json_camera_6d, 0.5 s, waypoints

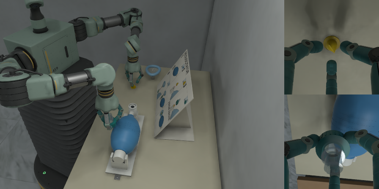R -136 113 982, -1 78 63, 86 33 -40, 44, tips 0 -29 146, 29 13 146, -21 20 145. L -53 -76 1429, -1 78 63, 96 -18 23, 32, tips 0 24 147, 21 -12 146, -20 -12 147. Base. Camera 881, 1 -78 -63
{"right": {"position": [-0.136, 0.113, 0.982], "rotation": [0.513, -0.536, 0.671, 0.858, 0.326, -0.397], "gripper": 0.044, "thumb": [0.000, -0.029, 0.146], "index": [0.029, 0.013, 0.146], "middle": [-0.021, 0.020, 0.145]}, "left": {"position": [-0.053, -0.076, 1.429], "rotation": [-0.293, -0.603, 0.742, 0.956, -0.180, 0.231], "gripper": 0.032, "thumb": [0.000, 0.024, 0.147], "index": [0.021, -0.012, 0.146], "middle": [-0.020, -0.012, 0.147]}, "base": [0.000, 0.000, 0.000]}

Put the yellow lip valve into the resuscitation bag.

{"right": {"position": [-0.135, 0.113, 0.982], "rotation": [0.513, -0.536, 0.670, 0.858, 0.326, -0.397], "gripper": 0.029, "thumb": [0.001, 0.008, 0.124], "index": [-0.018, -0.009, 0.111], "middle": [0.015, -0.009, 0.116]}, "left": {"position": [-0.053, -0.057, 1.444], "rotation": [-0.273, -0.606, 0.747, 0.962, -0.168, 0.216], "gripper": 0.004, "thumb": [0.000, 0.014, 0.147], "index": [0.014, -0.007, 0.147], "middle": [-0.012, -0.007, 0.147]}, "base": [0.000, 0.000, 0.000]}
